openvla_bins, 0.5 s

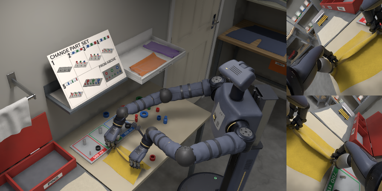R -177 310 1815, -4 78 62, -58 49 -65, 0, tips 16 38 125, 21 50 126, 4 47 125, -12 47 122, -27 49 110. L -47 391 1725, -4 78 62, 75 -39 53, 0, tips 15 -45 122, 22 -56 126, 5 -53 124, -13 -48 122, -27 -50 109. Base. Camera 1431, 4 -79 -62

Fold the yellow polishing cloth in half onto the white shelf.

130 99 105 128 128 128 1 128 128 128 128 128 128 128 128 128 128 128 128 128 128 128 130 99 105 128 128 128 0 128 128 128 128 128 128 128 128 128 128 128 128 128 128 128 128 128 128
